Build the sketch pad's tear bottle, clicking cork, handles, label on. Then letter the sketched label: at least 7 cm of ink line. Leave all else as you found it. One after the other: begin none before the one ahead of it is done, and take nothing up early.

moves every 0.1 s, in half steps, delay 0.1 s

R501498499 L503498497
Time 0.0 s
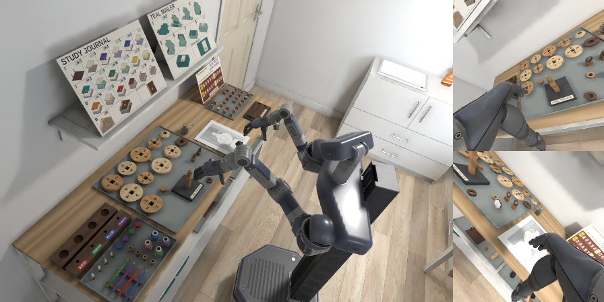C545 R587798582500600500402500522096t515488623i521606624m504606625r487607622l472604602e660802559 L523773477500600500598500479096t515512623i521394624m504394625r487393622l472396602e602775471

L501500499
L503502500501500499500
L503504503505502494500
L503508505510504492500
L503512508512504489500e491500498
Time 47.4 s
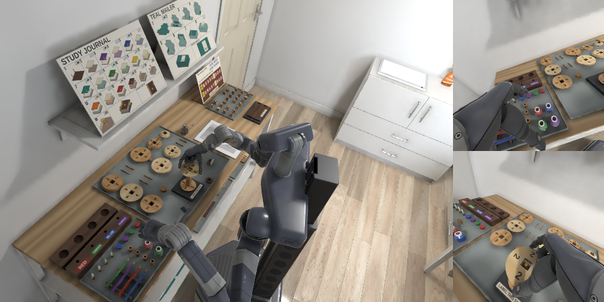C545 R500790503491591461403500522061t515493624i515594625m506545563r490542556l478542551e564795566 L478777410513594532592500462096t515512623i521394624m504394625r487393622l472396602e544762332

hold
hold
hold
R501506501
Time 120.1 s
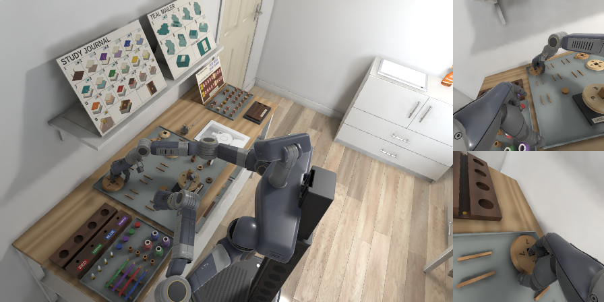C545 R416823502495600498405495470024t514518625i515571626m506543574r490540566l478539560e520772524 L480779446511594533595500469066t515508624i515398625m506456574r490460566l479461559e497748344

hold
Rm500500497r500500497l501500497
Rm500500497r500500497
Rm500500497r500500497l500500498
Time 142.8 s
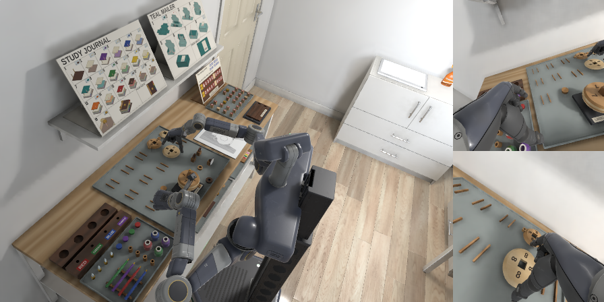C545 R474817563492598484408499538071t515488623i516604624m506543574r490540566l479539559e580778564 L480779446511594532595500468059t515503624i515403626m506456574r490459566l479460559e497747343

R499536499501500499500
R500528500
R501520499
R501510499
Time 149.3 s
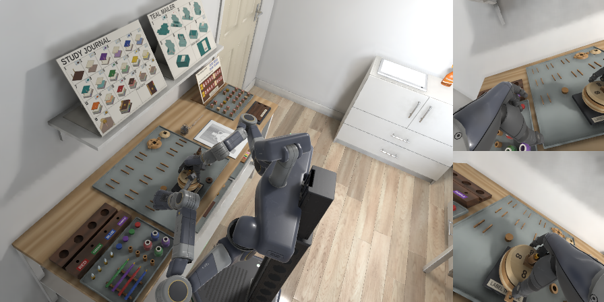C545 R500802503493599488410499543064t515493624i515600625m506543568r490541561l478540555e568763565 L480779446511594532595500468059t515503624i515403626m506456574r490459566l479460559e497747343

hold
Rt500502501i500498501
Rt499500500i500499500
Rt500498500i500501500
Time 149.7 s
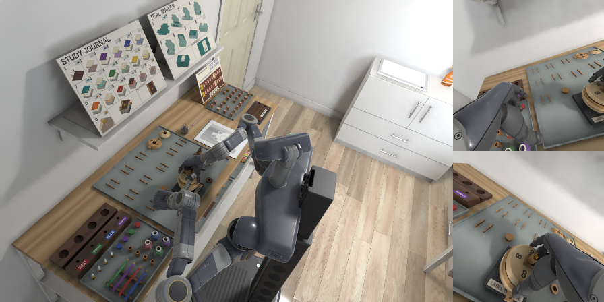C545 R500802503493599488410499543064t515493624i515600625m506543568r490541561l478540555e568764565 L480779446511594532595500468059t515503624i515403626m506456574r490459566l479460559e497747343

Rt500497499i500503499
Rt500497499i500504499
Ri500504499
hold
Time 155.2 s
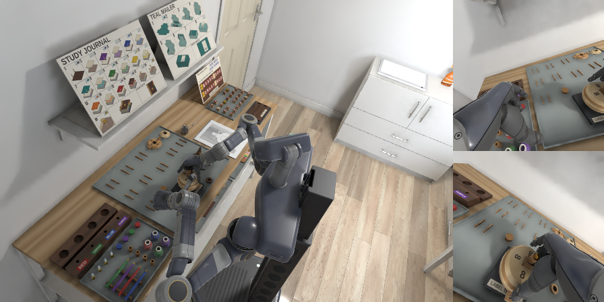C545 R500801503493599488410499543070t515489623i515604624m506544569r490541561l478540555e568764565 L480779446511594532595500468059t515503624i515403626m506456574r490459566l479460559e497747343

Rm500500501
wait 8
R501482499
R500464500m501500500
R495450509e497470500
R486448522500498500500r500500501l500500501e509468502
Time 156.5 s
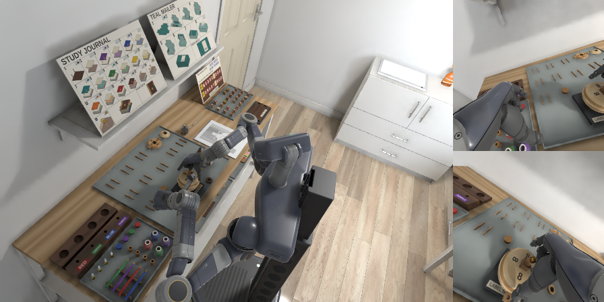C545 R500797503493599488410499543070t515489623i515604624m507544569r490541561l478540555e567762565 L480779446511594532595500468059t515503624i515403626m506456574r490459566l479460559e497747343

R467464546501496499500m499500503r500500502l500500502
R451486569501494499500m499500504r500499503
R445500579503492500500m499500504r500499503l500500502
R444508581503492500500m500500503r500499503
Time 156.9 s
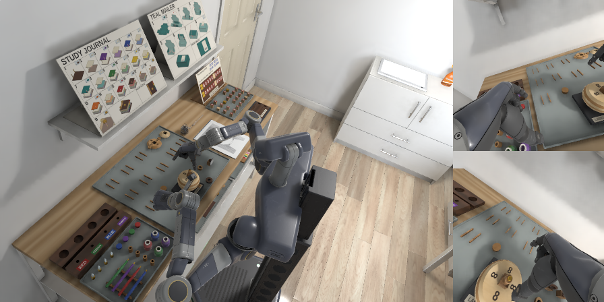C545 R491790515494599488408499540070t515489623i515604624m506543572r490541563l478540557e571759566 L480779446511594532595500468059t515503624i515403626m506456574r490459566l479460559e497747343

R443514578503494500500r500500502e507514501
R446520575501494501500e501516499
R446526575503494503500l501499501e497520497
R446532575504494501500e490516496
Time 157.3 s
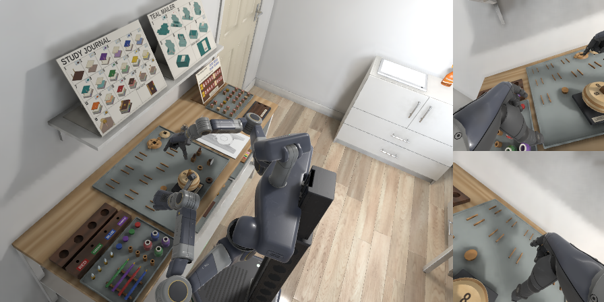C545 R479794532495599489406499535070t515489623i515604624m506543574r490540566l478540558e573762566 L480779446511594532595500468059t515503624i515403626m506456574r490459566l479460559e497747343

R447536574503492500500e481516494
R447536574503492500500e477516493
R446536572503494500500e471518490
R446534572504494501500e465518488
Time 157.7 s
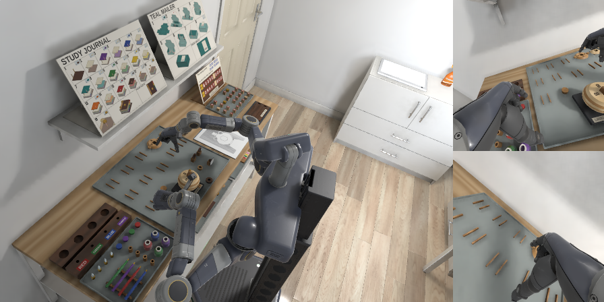C545 R467802549496600491404499529070t515489623i515604624m506543574r490540566l479539559e570766565 L480779446511594532595500468059t515503624i515403626m506456574r490459566l479460559e497747343

R446534572504494501500e457512485
R447534571503494500500e451506483
R448532567501492501500
R454530561501494501500
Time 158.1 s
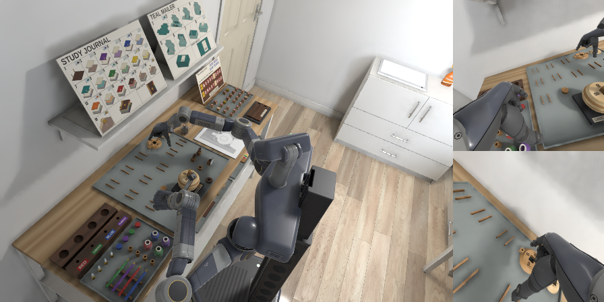C545 R455810566497600492403499525070t515489623i515604624m506543574r490540566l479539559e561768562 L480779446511594532595500468059t515503624i515403626m506456574r490459566l479460559e497747343

R466524544503496500500
R477512528
R489504512501498501500
hold
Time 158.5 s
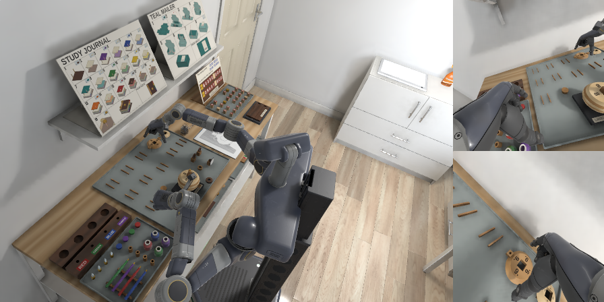C545 R448815575498600493402499522070t515489623i515604624m506543574r490540566l479539559e552769558 L480779446511594532595500468059t515503624i515403626m506456574r490459566l479460559e497747343

R501498499
hold
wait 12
R501500499t500502501i500499501
R501512499t500506502i500498501
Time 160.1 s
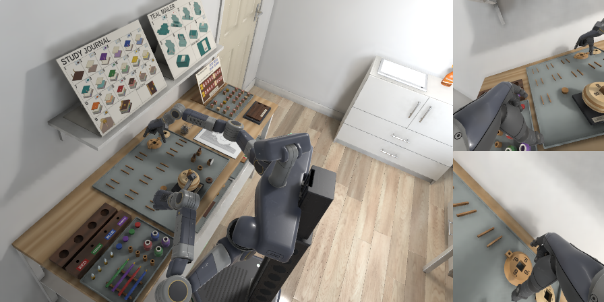C545 R448815575497600493402499521070t515489623i515604624m506543574r490540566l479539559e551769557 L480779446511594532595500468059t515503624i515403626m506456574r490459566l479460559e497747343

R501526499t500509502i500495501m500500498r500500498l500500499
R501534501501502501500t500502501i500494502m500501500r501500500l500500501
R503536500t500502501i500493502m500500498r500500498l500500499
R501528499t500498499i501500500m500500501r500500501l500500501
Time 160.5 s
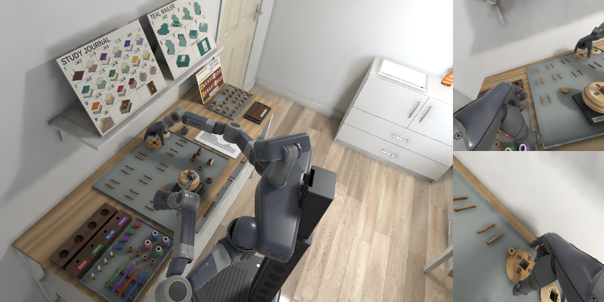C545 R448821575497600494403498522061t515495625i515599626m506544573r490540565l478539559e551772557 L480779446511594532595500468059t515503624i515403626m506456574r490459566l479460559e497747343

R501520499i500502499
R501508499t500498499
Rt499500500
Rt500501500
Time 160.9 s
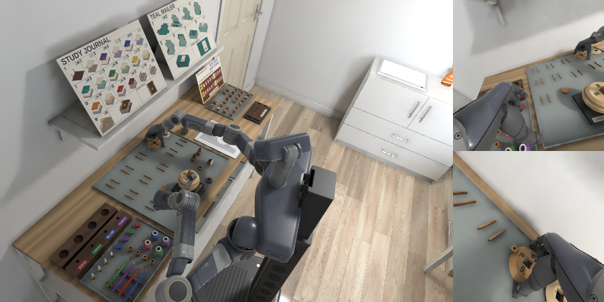C545 R448824575497600494403498522064t515493624i515600625m506544574r490540566l478539560e551775556 L480779446511594532595500468059t515503624i515403626m506456574r490459566l479460559e497747343

hold
Rt500502500i500498500
R503498500t500506501i500494501m500500499r500500499l501500499
R503496500i500494501m500500497r500500497l501500498
R501496499t500506501l501500497
R501496499i500499500m500500497r500500497
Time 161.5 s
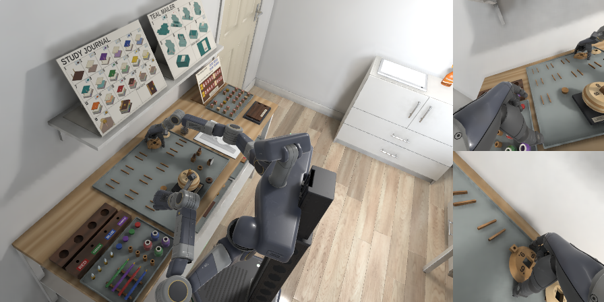C545 R448824575497600494403499522059t515495625i515595626m506544573r490540565l479539559e551774556 L480779446511594532595500468059t515503624i515403626m506456574r490459566l479460559e497747343

Rt500499499i500504499m500500503r500500502l500500502
Rt500497499r500500502l500500502
hold
Rt500504500i500495500r500500502l500500501
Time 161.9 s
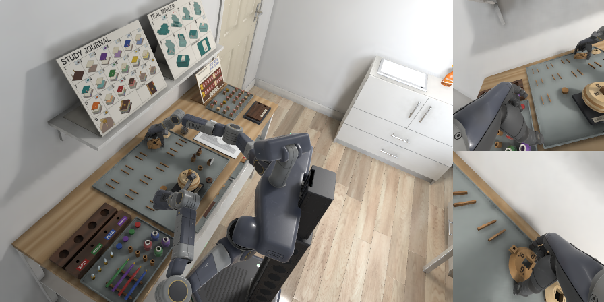C545 R448824575497600494403498522058t515497624i515597625m506543573r490540564l479539559e551774556 L480779446511594532595500468059t515503624i515403626m506456574r490459566l479460559e497747343

Rt500506500
Rt500506500i500494500r500500501
Rt500501500i500499500
Rt500505501i500495501m500500498r500500499l500500499
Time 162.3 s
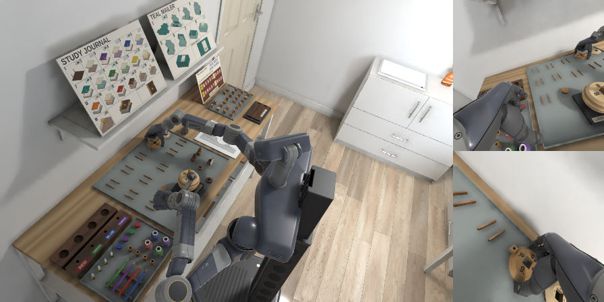C545 R448824575497600494403498522054t515499624i515593625m506544574r490540566l479539560e551774556 L480779446511594532595500468059t515503624i515403626m506456574r490459566l479460559e497747343

R501498499m500500497r500500497l500500497
Rt500507501i500494501
Rm500500497r500500497
Rm500500497r500501498l501501498
Rt500505500m500500497r500501498
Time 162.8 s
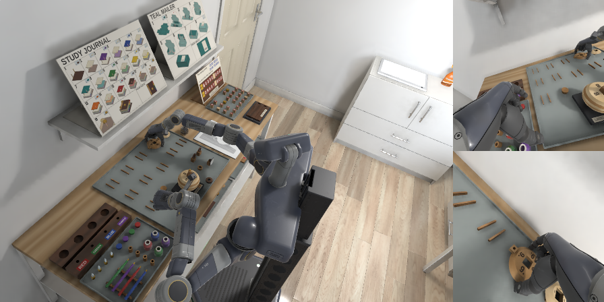C545 R448824575497600494403498522053t515500624i515593626m506544571r490540563l478539557e551774556 L480779446511594532595500468059t515503624i515403626m506456574r490459566l479460559e497747343

hold
R501496499
R504482496e499486504
R509466490
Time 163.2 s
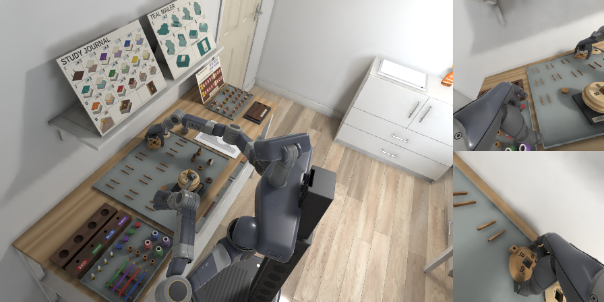C545 R448823575497600494403498522053t515500624i515593626m506544568r490541561l479540555e551774556 L480779446511594532595500468059t515503624i515403626m506456574r490459566l479460559e497747343

R523452472
R537446450
R549442436
R553444429e547478523
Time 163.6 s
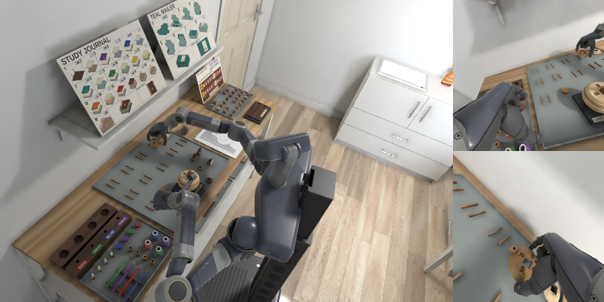C545 R453813568496600494403498522053t515500624i515593626m506544568r490541561l479540555e557771560 L480779446511594532595500468059t515503624i515403626m506456574r490459566l479460559e497747343

R555446426e542476519
R554446425e533478514
R554446425e528476511
R555444426e522476509
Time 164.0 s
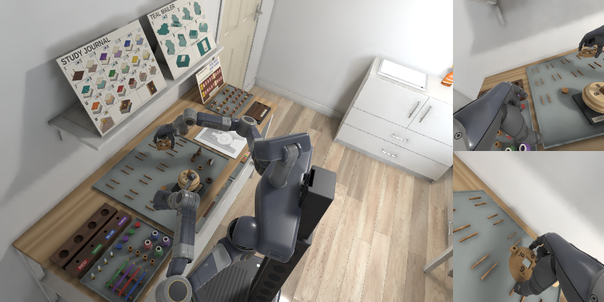C545 R465801552496600495403498522053t515500624i515593626m506544568r490541561l479540555e567766564 L480779446511594532595500468059t515503624i515403626m506456574r490459566l479460559e497747343

R554444428e516474506
R553444426e512468505
R554446425e507468504
R555450423e507466504
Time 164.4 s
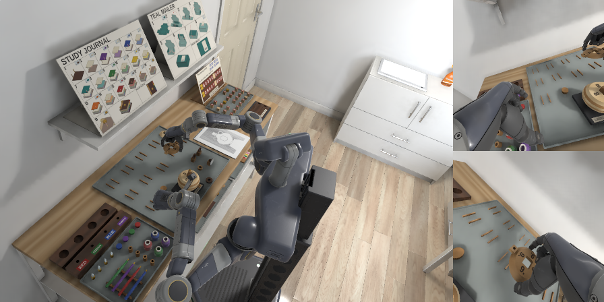C545 R476789536496600495403498523053t515500624i515593626m506544568r490541561l479540555e572760566 L480779446511594532595500468059t515503624i515403626m506456574r490459566l479460559e497747343

R557460422
R558468420
R559482419500500500500
R559492419e486474495
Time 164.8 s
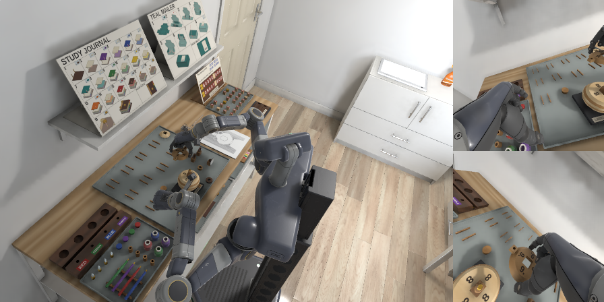C545 R489782519496600495403497523053t515500624i515593626m506544568r490541561l479540555e573754567 L480779446511594532595500468059t515503624i515403626m506456574r490459566l479460559e497747343

R555502423
R547510435
R530518460
R513526485
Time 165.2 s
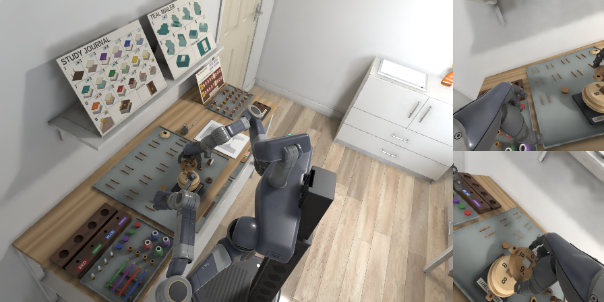C545 R499783504496600495403497523053t515500624i515593626m506544568r490541561l479540555e570750566 L480779446511594532595500468059t515503624i515403626m506456574r490459566l479460559e497747343

R504518496
hold
hold
R503512500
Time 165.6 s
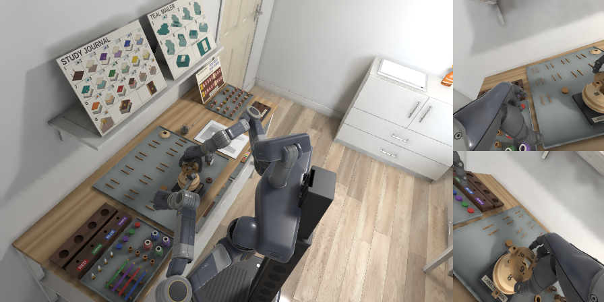C545 R500786503496600494403498523053t515500624i515593626m506544568r490541561l479540555e569751566 L480779446511594532595500468059t515503624i515403626m506456574r490459566l479460559e497747343

R503528500
R503534500
R503530500e506512503
R503518500
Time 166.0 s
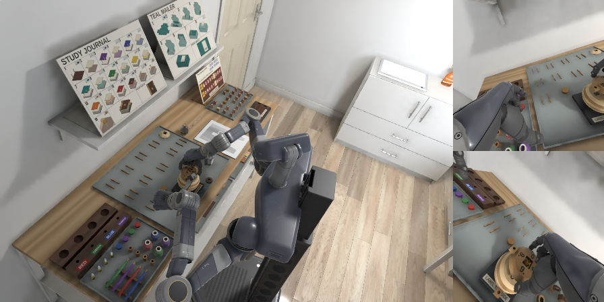C545 R500792503496600494403498522053t515500624i515593626m506544568r490541561l479540555e569755566 L480779446511594532595500468059t515503624i515403626m506456574r490459566l479460559e497747343

hold
hold
hold
R500504500500498503500
R500510500
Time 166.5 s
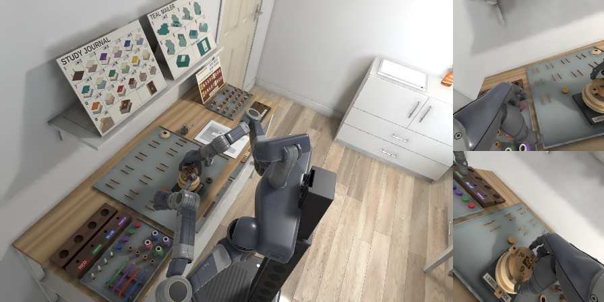C545 R500793503496600494403498523053t515500624i515593626m506544568r490541561l479540555e570755566 L480779446511594532595500468059t515503624i515403626m506456574r490459566l479460559e497747343

R503514500499500501500
R503516500
R503516500
R501512499
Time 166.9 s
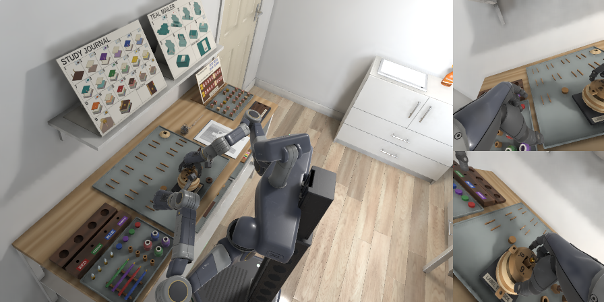C545 R500797503495600494403497522053t515500624i515593626m506544568r490541561l479540555e571758566 L480779446511594532595500468059t515503624i515403626m506456574r490459566l479460559e497747343

R501508499
hold
hold
Ri501496500
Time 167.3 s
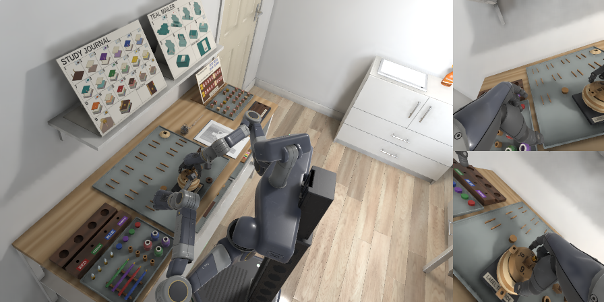C545 R500798503495600494403496522053t515500624i515592626m506544568r490541561l479540555e571759566 L480779446511594532595500468059t515503624i515403626m506456574r490459566l479460559e497747343

Rt500502500i500499500
Rt500499500i500501500
Rt500498500i500502500
Rt500496500i500503500
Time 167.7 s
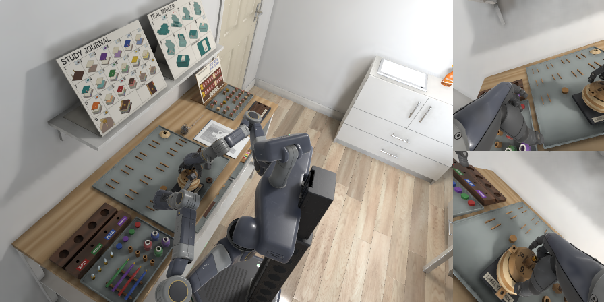C545 R500798503495600494403496522054t515499624i515593625m506544568r490541561l479540555e571759566 L480779446511594532595500468059t515503624i515403626m506456574r490459566l479460559e497747343

Rt500496500i500505500
Rt500496500m500500503r500500502l500500502
Rm500501504
Ri500501500m500501505r500499503
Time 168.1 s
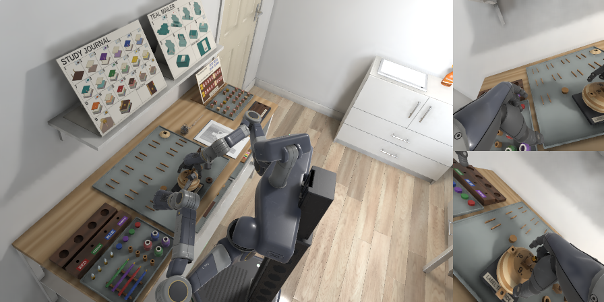C545 R500798503495600494403496522062t515494624i515599625m506544568r490541562l479540556e571759566 L480779446511594532595500468059t515503624i515403626m506456574r490459566l479460559e497747343

Rm500501506r500500502l500500502
Rt500501500r500500502
Rm500501506
Rm500500506r500500501l500499501
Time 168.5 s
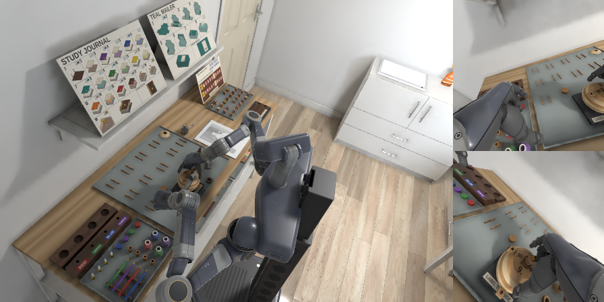C545 R500798503495600494403496522063t515494624i515599625m506544573r490540565l479540558e572759566 L480779446511594532595500468059t515503624i515403626m506456574r490459566l479460559e497747343

Rm500499505
hold
R501496499
R500482500m499500500
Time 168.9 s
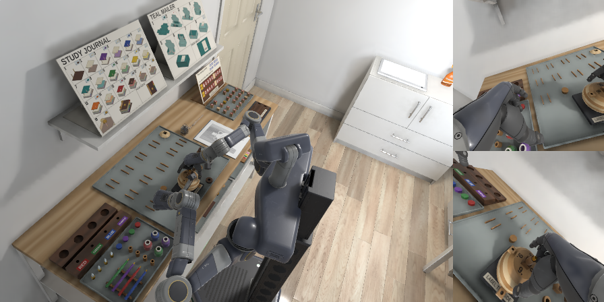C545 R500798503495600494403496522062t515495624i515599625m506544579r490540566l478539559e572759566 L480779446511594532595500468059t515503624i515403626m506456574r490459566l479460559e497747343

R497468506m500500499
R490466529m500500497e517482502
R480470555503502500500m500500496e530488505
R467482578e540500506
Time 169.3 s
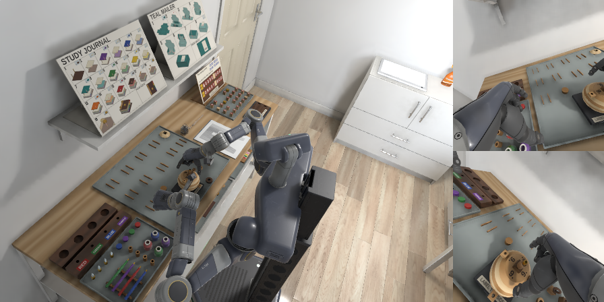C545 R498792507495600494403496522062t515495624i515599625m506544577r490540566l478539559e573757566 L480779446511594532595500468059t515503624i515403626m506456574r490459566l479460559e497747343

R461496591501502499500m500500498
R459504597501504499500
R460510596503504500500
R460516596
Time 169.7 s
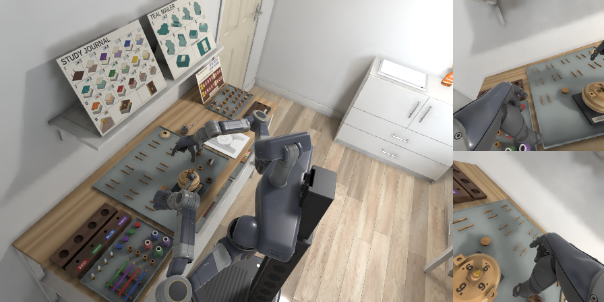C545 R489792527496600495403497524062t515495624i515599625m506544574r490540566l478539559e580758567 L480779446511594532595500468059t515503624i515403626m506456574r490459566l479460559e497747343

R461520594503502500500e507512501
R463526593503504500500e496512499
R461528591503504500500e489514498
R460532590503502500500e481514497
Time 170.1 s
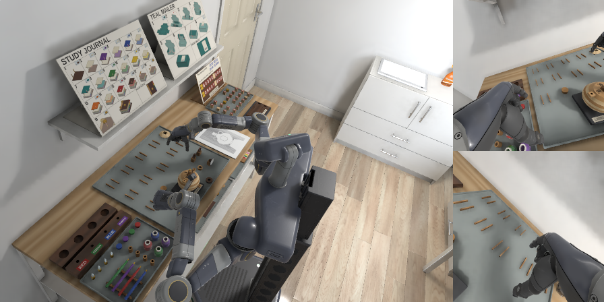C545 R481797548497600497404498526062t515495624i515599625m506544574r490540566l478539559e582761567 L480779446511594532595500468059t515503624i515403626m506456574r490459566l479460559e497747343

R461532591503502500500
R460530590503502500500
R460530590503504500500
R460532590
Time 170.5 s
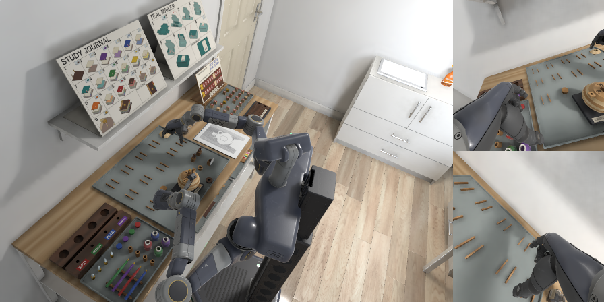C545 R472804569498600498404499528062t515495624i515599625m506544574r490540566l478539559e577765566 L480779446511594532595500468059t515503624i515403626m506456574r490459566l479460559e497747343

R460530590504502501500e451506488
R462528587504502501500
R466526580503502500500
R475520558503502500500
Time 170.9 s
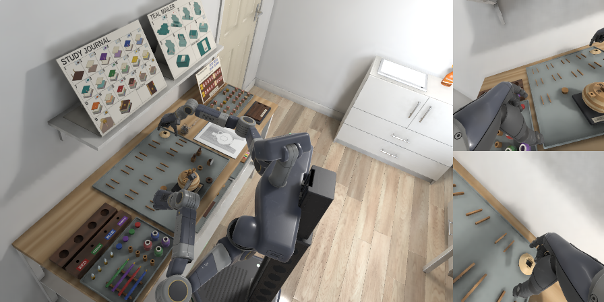C545 R463812589499600500404499529062t515495624i515599625m506544574r490540566l478539559e566767564 L480779446511594532595500468059t515503624i515403626m506456574r490459566l479460559e497747343

R481512536
R491504516
hold
hold
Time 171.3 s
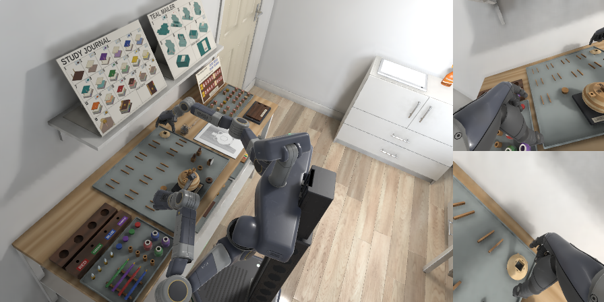C545 R460814597499600500405499530062t515495624i515599625m506544574r490540566l478539559e558767561 L480779446511594532595500468059t515503624i515403626m506456574r490459566l479460559e497747343

hold
hold
R500506497t500507500i500495500
R500514497500502500500
R501518499t500507500i500496500
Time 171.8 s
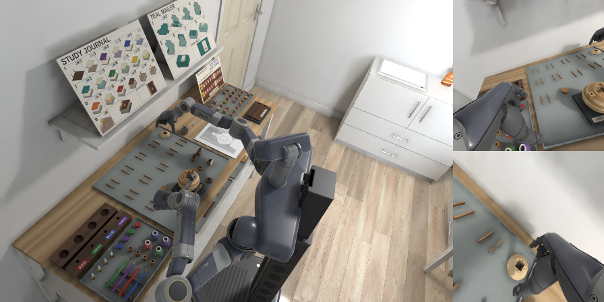C545 R460815597499600501405498530060t515496624i515598626m506544574r490540566l478539559e558768561 L480779446511594532595500468059t515503624i515403626m506456574r490459566l479460559e497747343

R501518499t500504500i500496500
R500520497i500499500
R500522497t500506501i500495501m500500498r500500499l500500499
R501524499t500501500i500498500m500499500r500500501l501500500
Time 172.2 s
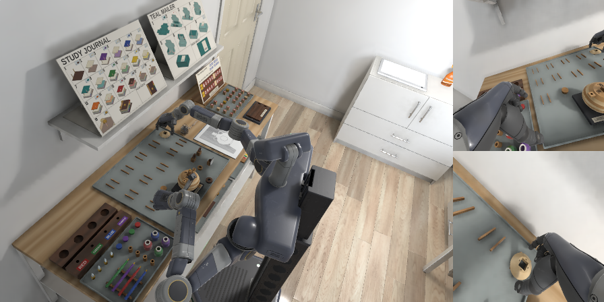C545 R459819596499600501405499531050t515503624i515592626m506544574r490540566l478539559e558770560 L480779446511594532595500468059t515503624i515403626m506456574r490459566l479460559e497747343

R503520500t500504500i500497500m500500499r499500500
R503510500t500503500i500498500m500500498r500500498l500500498
Rt500498500i500500499m500500501r499500500l500500501
Rr500500501l500500501
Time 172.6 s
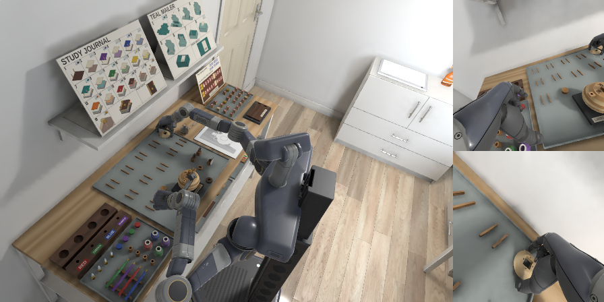C545 R459824597499600501405499531045t515506624i515589626m506544573r490540565l479539559e557772560 L480779446511594532595500468059t515503624i515403626m506456574r490459566l479460559e497747343

Rt500496500i500501500m500500502
Rt500498500i500499500
hold
R503498497
hold
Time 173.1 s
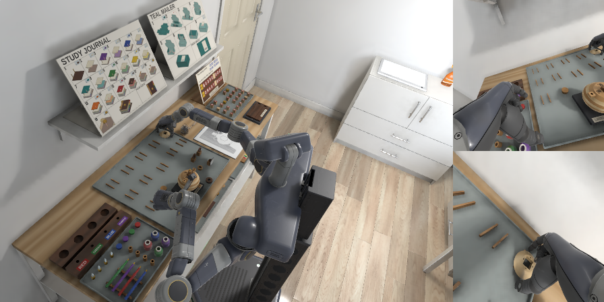C545 R459824596499600501405499531046t515505624i515588625m506544574r490540566l479539560e557772560 L480779446511594532595500468059t515503624i515403626m506456574r490459566l479460559e497747343

hold
Rt500503500i500495500
Rt500504500i500494500
Rt500505500i500494500
Rt500505500i500495500
